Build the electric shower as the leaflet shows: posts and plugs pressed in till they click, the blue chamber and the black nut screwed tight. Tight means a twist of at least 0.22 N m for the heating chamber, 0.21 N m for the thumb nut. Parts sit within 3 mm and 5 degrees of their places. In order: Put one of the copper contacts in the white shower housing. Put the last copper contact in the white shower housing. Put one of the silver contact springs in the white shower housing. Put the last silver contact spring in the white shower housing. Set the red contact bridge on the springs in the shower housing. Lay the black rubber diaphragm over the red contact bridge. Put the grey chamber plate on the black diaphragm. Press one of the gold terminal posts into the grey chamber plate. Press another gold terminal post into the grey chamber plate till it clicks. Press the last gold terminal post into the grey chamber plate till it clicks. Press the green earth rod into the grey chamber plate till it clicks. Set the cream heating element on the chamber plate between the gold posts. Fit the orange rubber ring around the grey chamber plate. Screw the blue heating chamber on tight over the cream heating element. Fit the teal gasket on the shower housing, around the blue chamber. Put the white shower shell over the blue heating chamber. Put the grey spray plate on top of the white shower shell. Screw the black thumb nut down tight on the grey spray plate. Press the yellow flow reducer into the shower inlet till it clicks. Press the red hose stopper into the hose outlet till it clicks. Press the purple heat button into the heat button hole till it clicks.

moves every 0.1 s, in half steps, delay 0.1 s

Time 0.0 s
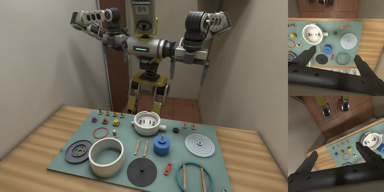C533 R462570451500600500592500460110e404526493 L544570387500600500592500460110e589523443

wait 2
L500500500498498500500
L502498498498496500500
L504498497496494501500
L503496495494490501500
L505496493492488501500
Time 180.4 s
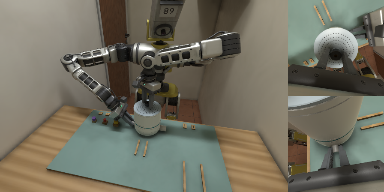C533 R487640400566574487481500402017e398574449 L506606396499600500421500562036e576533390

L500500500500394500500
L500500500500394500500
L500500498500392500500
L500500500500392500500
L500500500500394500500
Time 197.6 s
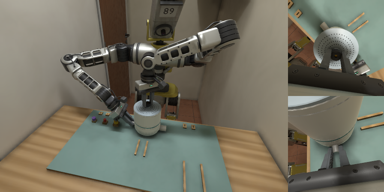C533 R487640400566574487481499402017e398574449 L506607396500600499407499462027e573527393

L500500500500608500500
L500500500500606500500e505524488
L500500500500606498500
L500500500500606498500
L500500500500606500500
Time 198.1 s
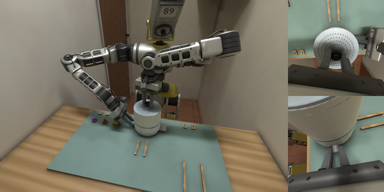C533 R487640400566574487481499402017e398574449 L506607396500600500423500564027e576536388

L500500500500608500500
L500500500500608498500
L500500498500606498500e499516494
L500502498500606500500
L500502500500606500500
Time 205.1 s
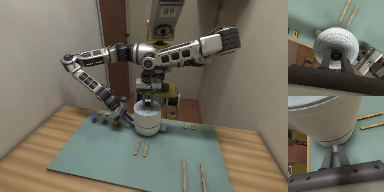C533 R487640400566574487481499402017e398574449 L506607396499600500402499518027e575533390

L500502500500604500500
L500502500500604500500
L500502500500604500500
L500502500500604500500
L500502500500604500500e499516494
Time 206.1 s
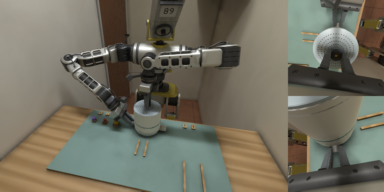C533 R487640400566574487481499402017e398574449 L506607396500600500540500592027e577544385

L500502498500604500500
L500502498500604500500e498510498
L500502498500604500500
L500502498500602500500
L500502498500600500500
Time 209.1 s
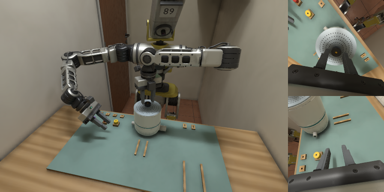C533 R453629381574566486481500402033e396573456 L505602396500600500583500556038e577544385

R435502463498500496500e506502479 L500500500500398500500
R458502476498500498500e506506484 L500502500500396500500e501478510
R479500486e503502490 L500500500500396500500
R494500495500500500500e502502496 L500498500500396502500
L500500500500398502500
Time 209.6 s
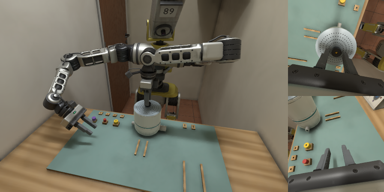C533 R443629375575564486481500402033e397574452 L505602396500600500503500600038e577537388

L500500500500398500500
L500500502500396500500
L500500500500402500500
L500500500500438500500
hold
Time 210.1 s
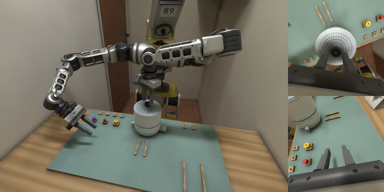C533 R443629375575564486481500402033e397574452 L506602396499600500428500569038e576532390

hold
hold
B496500500
B484500500
B468500500
B455500500
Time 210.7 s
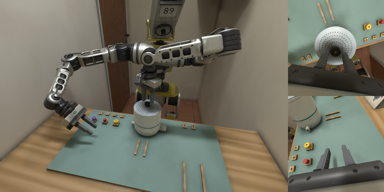C533 R444630378575564486481500402033e398574458 L506603399500600500427499569038e577532396

B448500500
B449500500
B457500500
B471500500
B488500500
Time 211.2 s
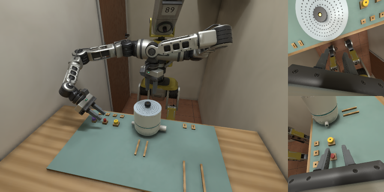C533 R448629402575564485481500402033e402574479 L510602423499600500427500569038e581532417

hold
hold
hold
hold
hold
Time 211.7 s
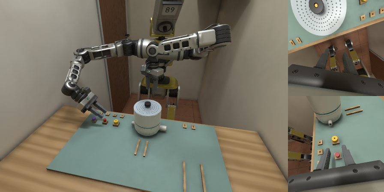C533 R449629404575564486481500402033e403574482 L511602425499600500427500569038e581532420

hold
R500508500 L483502492496498504500
R500516502 L464504482489496507500
R500520502 L439508470481492512500
R500516502 L419510462476490518500
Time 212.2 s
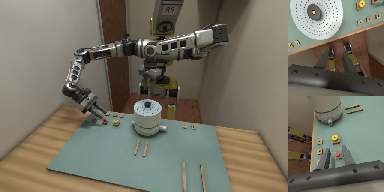C533 R449632405575564486481500402033e403575482 L504603422495600492425501566038e576532420

R500510500 L408512455472490519500
L404512452470490521500
L406516454470488521500
L412522457470488521500
L422532460470488521500
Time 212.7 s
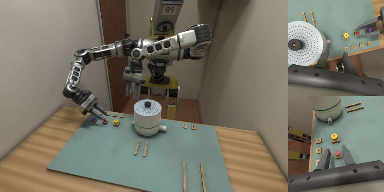C533 R449633405575564486481500402033e403576481 L479607410480592466418503558038e559534423

L431544463470488521500
L443558468470490523500e440536512
L452568475470490523503e452568497
L464576480472490521500e465598484
L472578483474490520500e476614483
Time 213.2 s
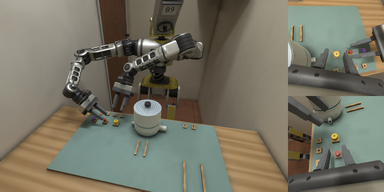C533 R449633405575564486481500402033e403576481 L466621403470576443413502549041e546542425

L481562490478492516500e483602490
L488542495485494511500e492576495
L494520497491498505500
L498508498
hold
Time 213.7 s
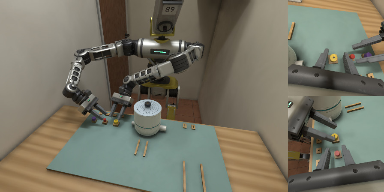C533 R449633405575564486481500402033e403575481 L462633401466564431410500544041e543564423

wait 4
L500500498
hold
hold
hold
R502514500500500500495 L502514500500498500494
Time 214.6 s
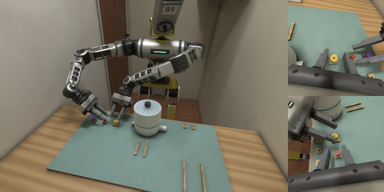C533 R449633405575564486481500402033e403575481 L462633400466564431410500544041e543564423

R504526500e502504498 L504528500e502530498
R504532500e503512494 L502534500e508544499
R502526498 L502528500e504538498
R500518500 L500516502e502518500
Le502502500
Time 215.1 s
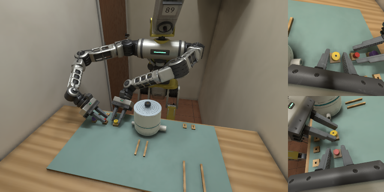C533 R449639405575564486481500402028e404578480 L463639400467564431410500544035e543571423

hold
R500500500500500500472 L500500500500500500464
hold
hold
hold
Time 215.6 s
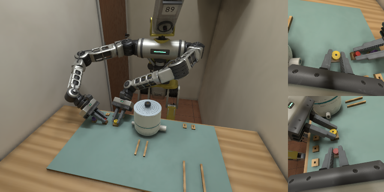C533 R449640405575564486481500402014e404578480 L463640400467564431410500544022e543571423

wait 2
R500484500 L500482500
R500468500 L502462500502498502500
R500460500 L508440499508494505500
R502466502506506499500 L516428498514488505500
R500478500531526495500 L520420496519482508500
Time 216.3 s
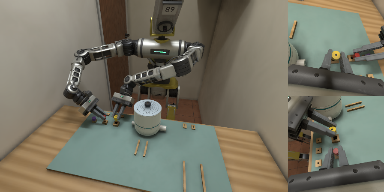C533 R449633405575564485480502402014e403575482 L464628400468567433408495540022e547565420

R500492500558548488500 L524418496525478511500e536456485
R500500498570562485500 L528418497527476513500e540458486
R500502500574564485500 L528418497527476513500e539462488
R500500500574564485500 L532422497527476513500
R500500500574564485500 L537430496527476513500
